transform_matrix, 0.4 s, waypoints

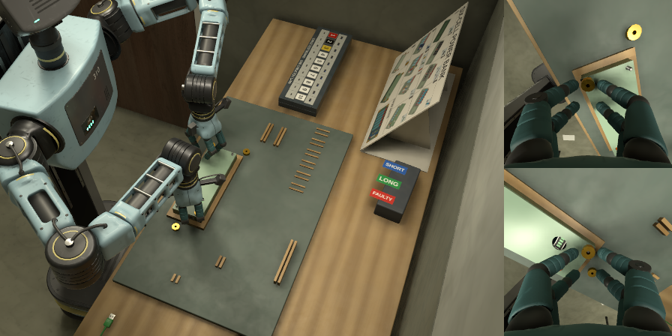R 391 -127 66, 0 0 -100, 46 -89 0, 25, tips 18 -20 131, 19 21 131, -19 20 131, -19 -20 131. L 367 80 65, 0 1 -100, 87 -50 0, 25, tips 19 20 131, 19 -20 131, -19 -20 131, -19 20 131. Base. Camera 716 -782 1199, -15 58 -80, 97 25 0
right matrix: 0.888 0.460 0.002 0.391 0.460 -0.888 0.002 -0.127 0.002 -0.001 -1.000 0.066; gripper: 0.025; thumb: 0.018 -0.020 0.131; index: 0.019 0.021 0.131; middle: -0.019 0.020 0.131; ring: -0.019 -0.020 0.131
left matrix: 0.498 0.867 -0.001 0.367 0.867 -0.498 0.006 0.080 0.004 -0.004 -1.000 0.065; gripper: 0.025; thumb: 0.019 0.020 0.131; index: 0.019 -0.020 0.131; middle: -0.019 -0.020 0.131; ring: -0.019 0.020 0.131
base: 0.000 0.000 0.000

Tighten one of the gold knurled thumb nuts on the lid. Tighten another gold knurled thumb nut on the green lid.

right matrix: 0.031 1.000 -0.003 0.406 1.000 -0.031 0.002 -0.137 0.002 -0.003 -1.000 0.066; thumb: 0.018 -0.021 0.131; index: 0.019 0.022 0.131
left matrix: -0.515 0.857 -0.003 0.386 0.857 0.515 0.001 0.080 0.002 -0.002 -1.000 0.065
